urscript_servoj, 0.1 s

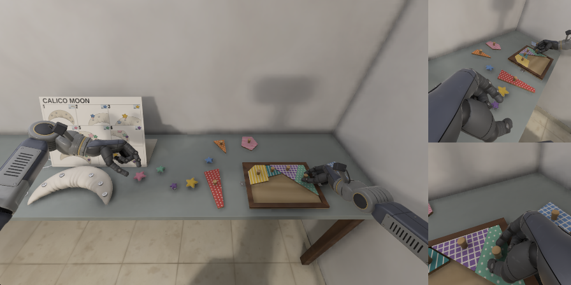R joints 85 67 -105 86 65 -19 59, 559 -373 788, 41 56 -72, 82 -57 2, 12, tips 15 28 124, 15 66 125, 7 44 73, -9 41 64, -21 39 58. L joints 62 69 -68 64 121 -92 -17, 481 262 931, -47 -62 -63, -80 60 0, 17, tips 15 -24 124, 15 -69 125, 6 -44 74, -10 -40 66, -22 -39 59. Torso joints 491. Base. Head 0 41. Camera 117 0 1360, 75 0 -66, 0 -100 0
servoj([1.4774, 1.1629, -1.8329, 1.4985, 1.1405, -0.3255, 1.0238]) # right
rq_move(222) # right
set_thumb([0.015, 0.028, 0.124]) # right
set_index([0.015, 0.066, 0.125]) # right
set_middle([0.007, 0.044, 0.073]) # right
set_ring([-0.009, 0.041, 0.064]) # right
set_little([-0.021, 0.039, 0.058]) # right
servoj([1.0750, 1.1997, -1.1860, 1.1201, 2.1032, -1.6031, -0.2938]) # left
rq_move(210) # left
set_thumb([0.015, -0.024, 0.124]) # left
set_index([0.015, -0.069, 0.125]) # left
set_middle([0.006, -0.044, 0.074]) # left
set_ring([-0.010, -0.040, 0.066]) # left
set_little([-0.022, -0.039, 0.059]) # left
set_torso([0.491])
set_base([0.000, 0.000, 0.0000])
set_head([-0.0002, 0.7210])

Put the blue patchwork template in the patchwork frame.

rq_move(212) # right
set_thumb([0.015, 0.025, 0.124]) # right
set_index([0.015, 0.069, 0.125]) # right
set_middle([0.007, 0.044, 0.074]) # right
set_ring([-0.009, 0.041, 0.065]) # right
set_little([-0.021, 0.039, 0.059]) # right
rq_move(211) # left
set_little([-0.021, -0.039, 0.059]) # left
set_head([-0.0017, 0.7199])
